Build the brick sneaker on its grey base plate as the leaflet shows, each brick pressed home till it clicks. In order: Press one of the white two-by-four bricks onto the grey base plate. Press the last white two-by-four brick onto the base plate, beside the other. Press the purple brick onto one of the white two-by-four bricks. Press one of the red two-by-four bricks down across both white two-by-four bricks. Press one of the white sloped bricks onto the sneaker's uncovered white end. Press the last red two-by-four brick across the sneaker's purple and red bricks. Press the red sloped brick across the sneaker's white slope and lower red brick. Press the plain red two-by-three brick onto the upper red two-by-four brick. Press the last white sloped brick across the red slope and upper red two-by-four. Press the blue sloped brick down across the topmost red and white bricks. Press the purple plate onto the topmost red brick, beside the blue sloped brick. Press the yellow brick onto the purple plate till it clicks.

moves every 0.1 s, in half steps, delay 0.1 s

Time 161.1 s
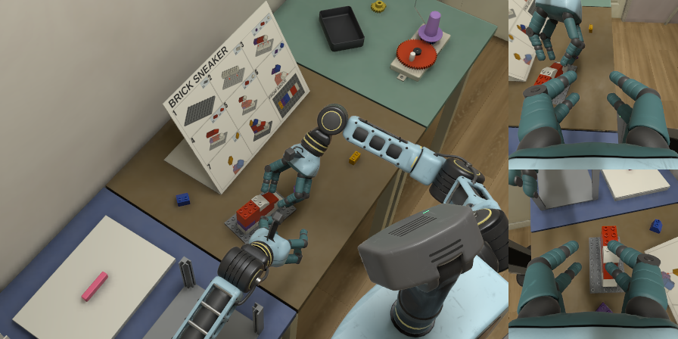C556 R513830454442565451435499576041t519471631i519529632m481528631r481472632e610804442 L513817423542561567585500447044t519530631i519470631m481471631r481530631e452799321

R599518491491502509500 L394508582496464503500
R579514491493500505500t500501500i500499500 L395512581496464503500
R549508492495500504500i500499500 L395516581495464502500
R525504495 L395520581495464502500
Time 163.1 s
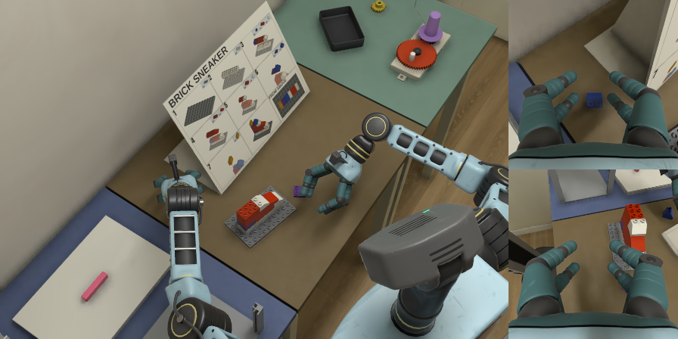C556 R533834453437557448436500577044t519470631i519530631m481530631r481470631e630803436 L450844473484571569597500523044t519530631i519470631m481471631r481530631e472793360

L505522494500498500500
L507542490t500494500i500505500m500505500r500495500
L507554490
L505548491i500505500m500505500
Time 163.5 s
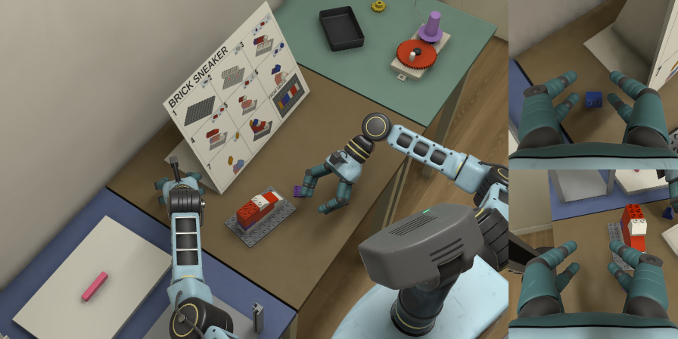C556 R533834453437557448436500577044t519470631i519530631m481530631r481470631e630803436 L450847473483571569597500524042t519529631i519470631m481471631r481529631e473794360

L504534493t500494500i500505500m500505500r500495500
Lt500494500i500506500m500505500r500495500
Lt500494500m500505500r500495500
Lt500494500i500506500m500501500r500495500
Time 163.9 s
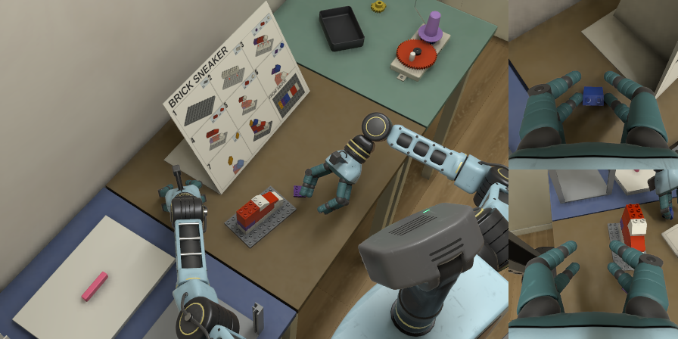C556 R533834453437557448436500577044t519470631i519530631m481530631r481470631e630803436 L451854472483571569597500524028t519521631i519477631m481477631r481523631e475796361

Lt500494500i500506500r500501500
Lt500494500i500506500r500501500
Lt500494500i500506500
Lt500494500i500506500
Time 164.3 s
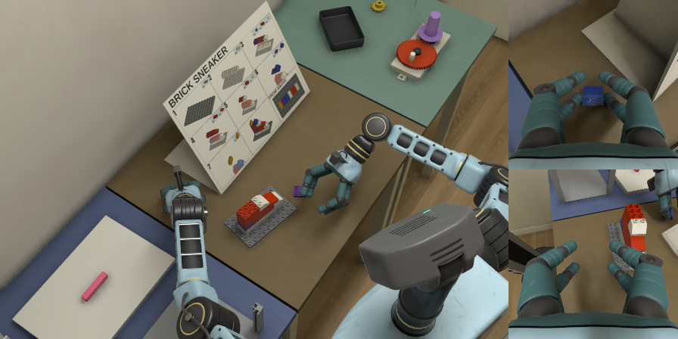C556 R533834453437557448436500577044t519470631i519530631m481530631r481470631e630803436 L451854472483571569597500524015t519514631i519483631m481477632r481523631e475796361

Lt500494500i500506500
Lt500494500i500506500
Li500506500
Li500506500
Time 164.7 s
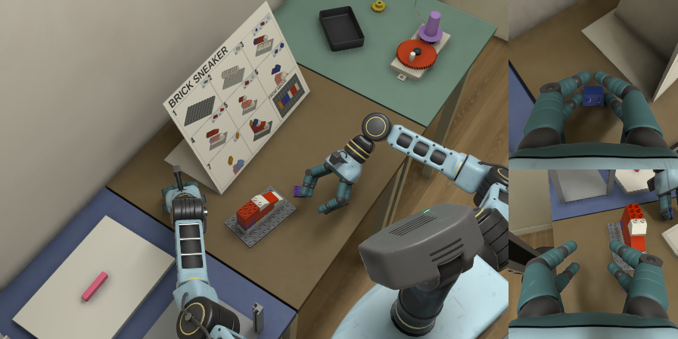C556 R533834453437557448436500577044t519470631i519530631m481530631r481470631e630803436 L451854472483571569597500524001t519507632i519490631m481477631r481524631e475796361

Lt500497498i500504498m500505498r500495498
Lt500489494i500515492m500518494r500482494
Lt500494497i500507496m500510498r500491498
L502494496t500497499i500504498m500505499r500495499
L502476496
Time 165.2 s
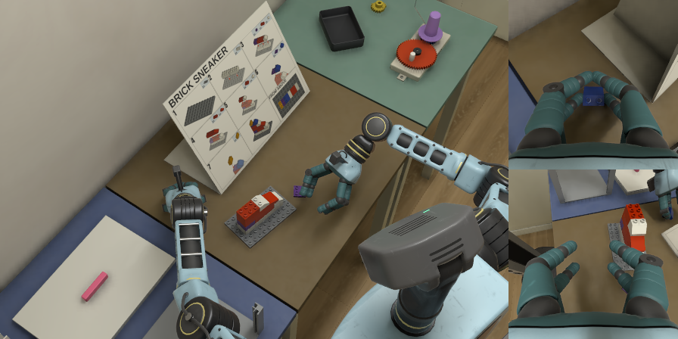C556 R533834453437557448436500577044t519470631i519530631m481530631r481470631e630803436 L451854472483571569597500524000t519504631i519493631m481479631r481522631e475796361

L500456496i500503498
L499442497
L500440496t500498499
L500456496
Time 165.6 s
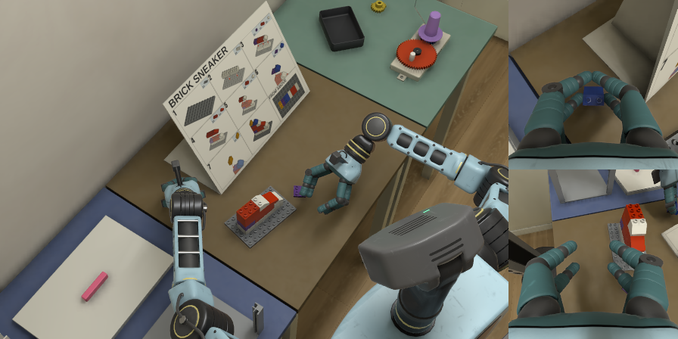C556 R533834453437557448436500577044t519470631i519530631m481530631r481470631e630803436 L451848472483571569597500524000t519504631i519491631m481479631r481523631e473795360

hold
hold
hold
hold
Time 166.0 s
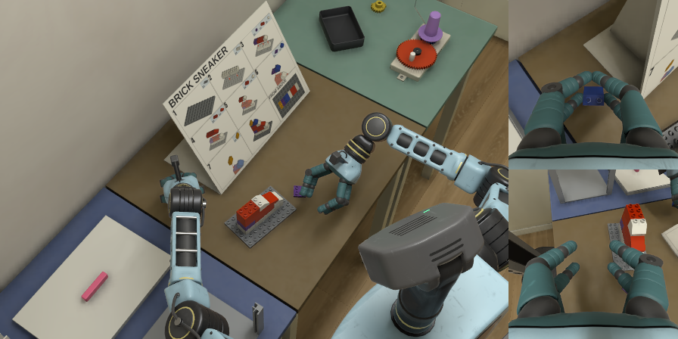C556 R533834453437557448436500577044t519470631i519530631m481530631r481470631e630803436 L451843472483571569597500524000t519505631i519492631m481479631r481523631e471794359

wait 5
L513470493500512500500
L523444490500526500500
L541428483501538503500
L555428477502546501500e469496473
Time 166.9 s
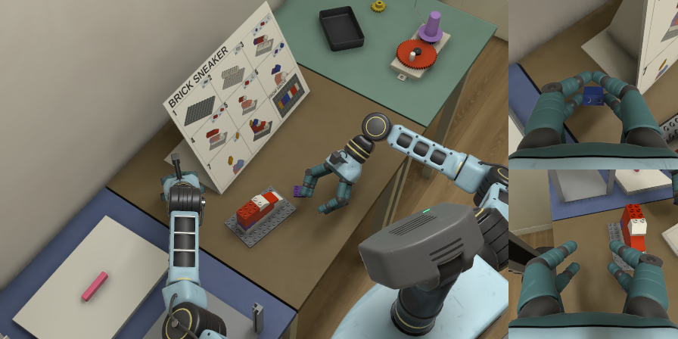C556 R533834453437557448436500577044t519470631i519530631m481530631r481470631e630803436 L452840472487571569598500519000t519505631i519492631m481479631r481523631e469793357

L568436472502550501500
L577446470502552501500
L584456469500552500500
L587462467500552500500
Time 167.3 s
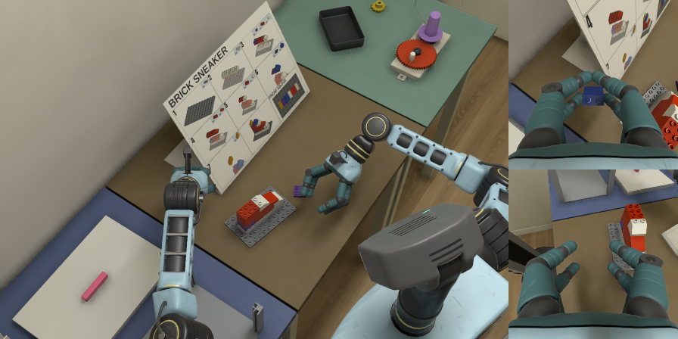C556 R533834453437557448436500577044t519470631i519530631m481530631r481470631e630803436 L463829468504570571600501493000t519505631i519492631m481479631r481523631e463793352

L588470465501552498500
L588476465501552498500
L587482467501552498500
L586486466501552498500
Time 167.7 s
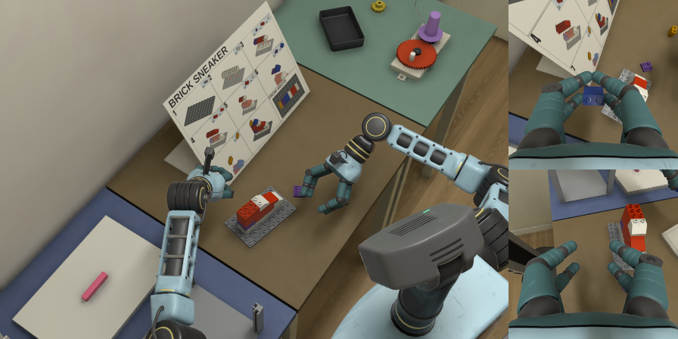C556 R533834453437557448436500577044t519470631i519530631m481530631r481470631e630803436 L477824463524570567594501465000t519505631i519492631m481479631r481523631e461793349

L582494468501550498500
L577500470503550499500
L563510474502546501500
L547516479500540500500
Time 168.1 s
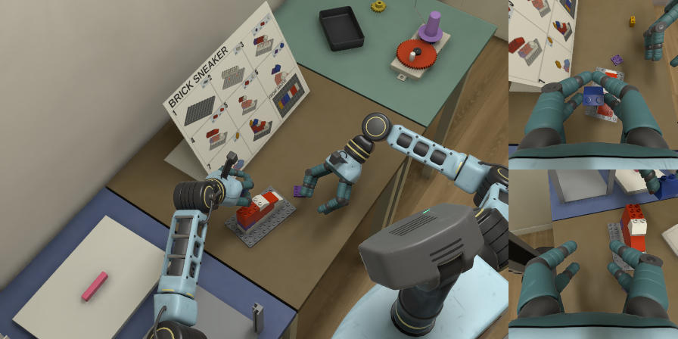C556 R533834453437557448436500577044t519470631i519530631m481530631r481470631e630803436 L491823458542570558580502440000t519505631i519492631m481479631r481523631e462794350

L527514487500528500500
hold
L505502496
hold
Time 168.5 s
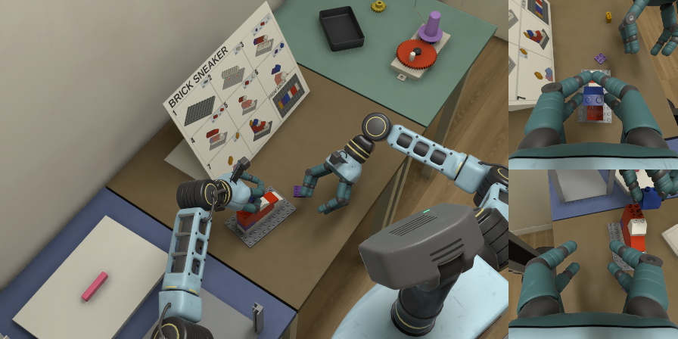C556 R533834453437557448436500577044t519470631i519530631m481530631r481470631e630803436 L497825456551570550568502427000t519505631i519492631m481479631r481523631e464794352

hold
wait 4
L504510497498500499500t500499499
L507522499495500497500
L507530499
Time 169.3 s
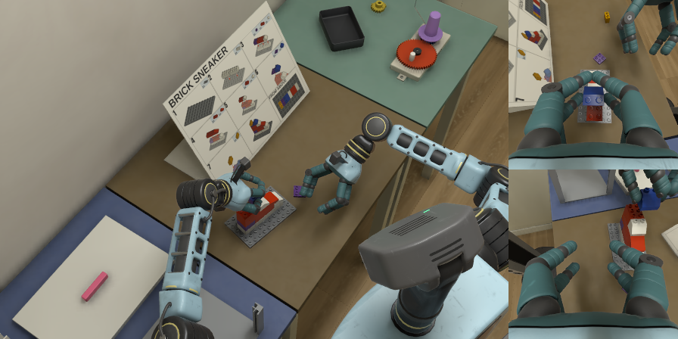C556 R533834453437557448436500577044t519470631i519530631m481530631r481470631e630803436 L497826456552570549568502426000t519505631i519492631m481479631r481523631e464794352

L503530499t500498499i500503499
L501520498
L500510496
hold
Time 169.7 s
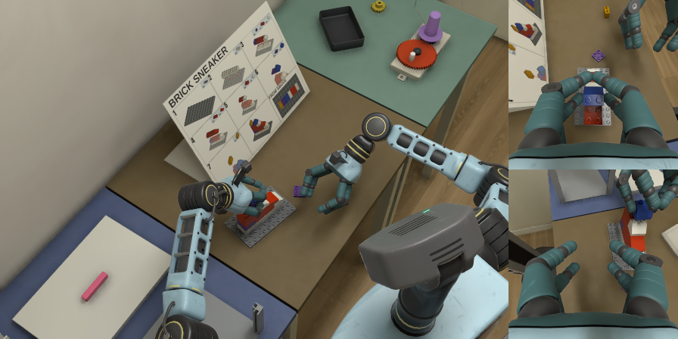C556 R533834453437557448436500577044t519470631i519530631m481530631r481470631e630803436 L498831456553570548568499426000t519505631i519492631m481479631r481523631e466796353

hold
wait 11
L501500498
hold
L501500498
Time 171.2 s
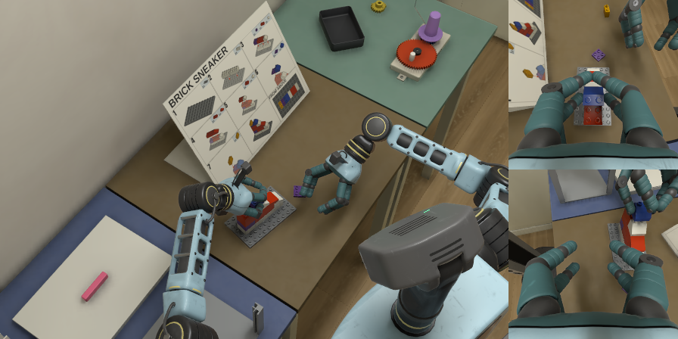C556 R533834453437557448436500577044t519470631i519530631m481530631r481470631e630803436 L498831456553570548568499426000t519505631i519492631m481479631r481523631e466796353

L501502498t500497499i500504499
hold
L499504497
Li500504498
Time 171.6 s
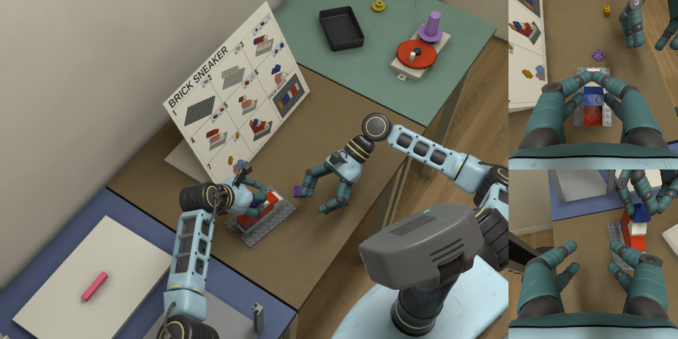C556 R533834453437557448436500577044t519470631i519530631m481530631r481470631e630803436 L498832456553570548568499426000t519505631i519492631m481479631r481523631e466796353

L500502496t500498499
L500502496
L500504496
hold
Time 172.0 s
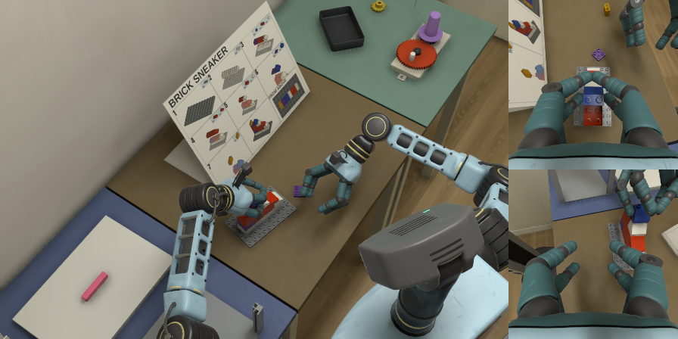C556 R533834453437557448436500577044t519470631i519530631m481530631r481470631e630803436 L498832456553570548568499426000t519505631i519492631m481478631r481523631e466796353

hold
hold
L501500498t500499499i500502499r500495499
Lt500506500i500496500m500502499r500498499
Lt500517501i500486501m500497500r500502500
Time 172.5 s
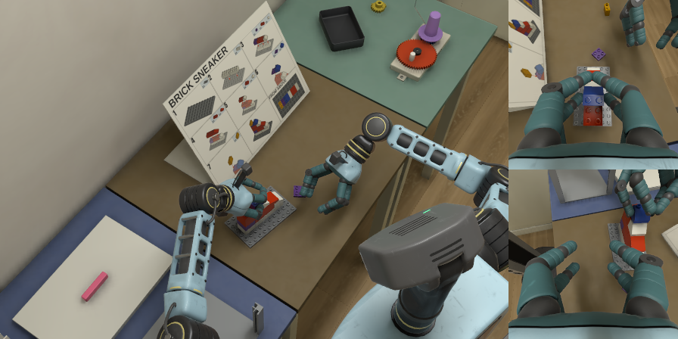C556 R533834453437557448436500577044t519470631i519530631m481530631r481470631e630803436 L498832456553570548568499426000t519505630i519492631m481478631r481523631e466796353

Lt500519501i500481501m500495500r500504500
Lt500517500m500495500r500504500
hold
hold
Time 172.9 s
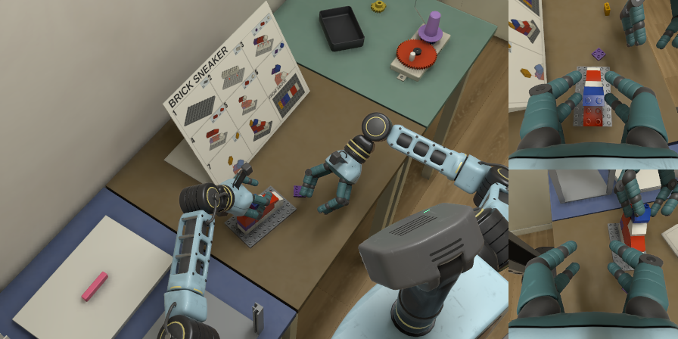C556 R533834453437557448436500577044t519470631i519530631m481530631r481470631e630803436 L498833456553570548568499426034t519525631i519475632m481474631r481526631e466796353

Lt500501500i500499499
L499494497
L499484497
L498472495t500492500i500509500m500508500r500492500
L497466494t500488500i500511500m500512500r500488500
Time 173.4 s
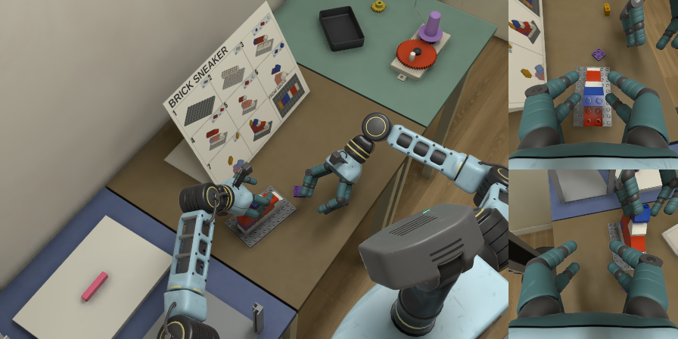C556 R533834453437557448436500577044t519470631i519530631m481530631r481470631e630803436 L498832456553570548568499426038t519527631i519473631m481473631r481527631e466796353

L496466491t500488500i500511500m500512500
L494476490t500497499i500506498m500506498r500494498
L494488490t500488495i500520492m500520492r500481492
Lt500499500i500500501m500501500r500500501
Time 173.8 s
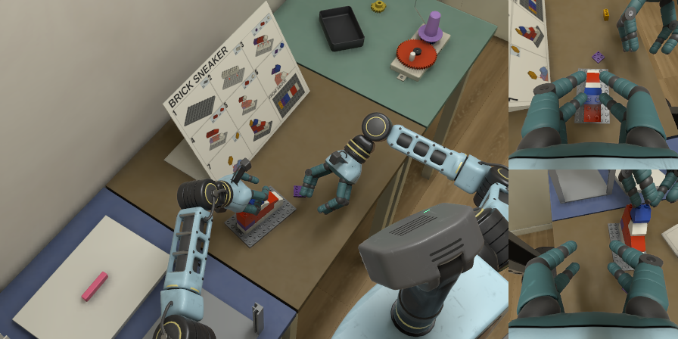C556 R533834453437557448436500577044t519470631i519530631m481530631r481470631e630803436 L498827455553570548568499426016t519515631i519483631m481484631r481517631e465794352

Lt500497499i500504499m500505499r500496499
Lt500505503i500493504m500494504r500507504
Lt500499500i500502500m500501500r500498500
Lt500502502i500497502m500497502r500503502
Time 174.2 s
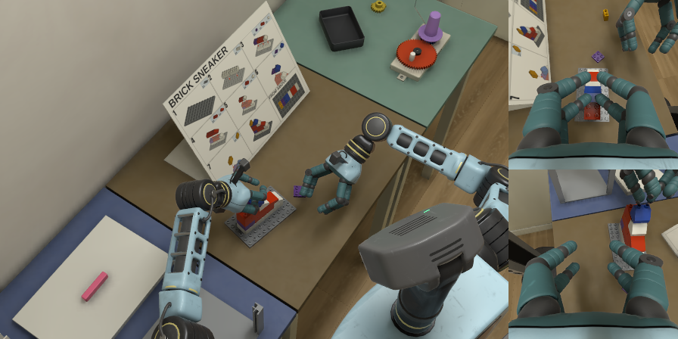C556 R533834453437557448436500577044t519470631i519530631m481530631r481470631e630803436 L497827455553570548568499426009t519513630i519488630m481489630r481512630e464794352

L500498496t500498499i500504499m500504499r500496499
Lt500501501i500499501m500498501r500501501
L500500496t500497499i500505499m500504499r500495499
L499508497t500501501i500499501m500499501r500501501
L501514498t500496501i500503501m500503501r500497501
L501518498t500497501i500503501r500497501
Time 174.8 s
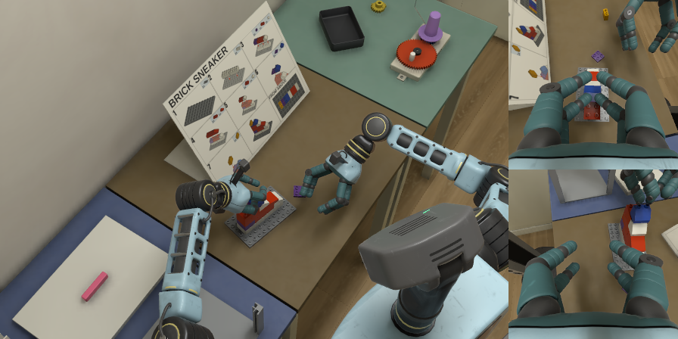C556 R533834453437557448436500577044t519470631i519530631m481530631r481470631e630803436 L497827455553570548568499426006t519512631i519490630m481490630r481510630e464795352

L503520499t500495500m500503501
L503522499t500494499i500505500m500504500r500496500
L502526501t500495498i500506498m500505498r500495498
L502530501t500487493i500520489m500520489r500480489
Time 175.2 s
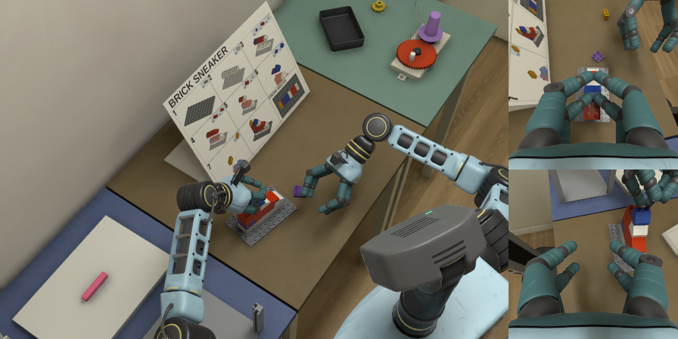C556 R534833452437557448436500577044t519470631i519530631m481530631r481470631e630803436 L498828455553570548568500426000t519507631i519493631m481492631r481508631e465795352

L504532502m500520490
Lt500494498i500510496m500509497r500491497
Lt500499500i500503499m500503500r500498501
R496500503 Lt500499500i500503498m500502499r500499501
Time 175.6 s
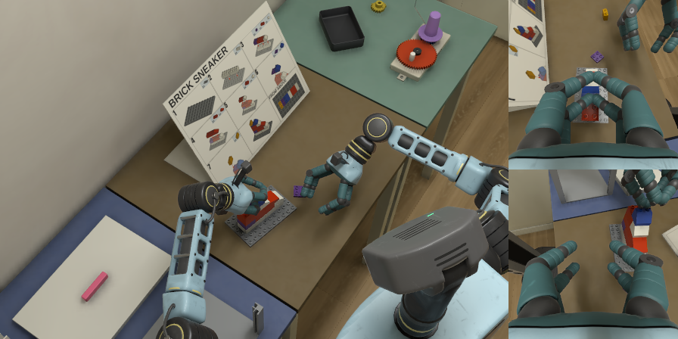C556 R534833452437557448436499577044t519470631i519530631m481530631r481470631e629803436 L498828455553570548568500426000t519506631i519494631m481494630r481505628e465795353

Lt500499499r500500501
Lm500501499
Lm500501500r500501501
Lm500501500
Lm500499500
Rt500497501i500503501m500503501r500497501 Lr500502501
Rt500487502i500513502m500513502r500487502
Rt500474502i500526502m500526502r500474502 Lm500498501
Rt500472499i500530499m500529500r500468499 Lr500503502
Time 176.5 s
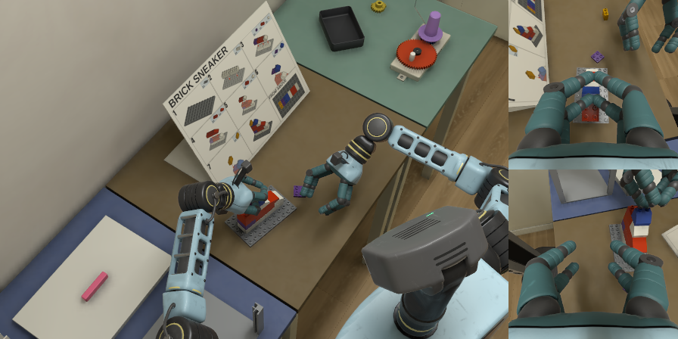C556 R534833452437557448436499577050t519467632i519533632m481533632r481468632e629803436 L498829455553570548568500426000t519507630i519494630m481494628r481505627e465795353

Rt500476498i500526498m500526498r500474498
Ri500516497r500484497 Lm500497501
Li500503499m500496502r500503503
hold
